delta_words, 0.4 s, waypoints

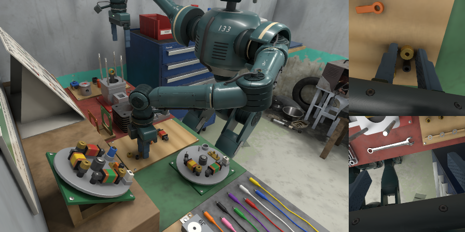R -227 265 1013, 0 100 0, -62 0 79, 110. L -77 507 555, -1 100 0, 51 1 -86, 27. Base. Camera 525, 3 54 84, 100 -5 0

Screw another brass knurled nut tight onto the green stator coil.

L right 0 close 27 B500500500
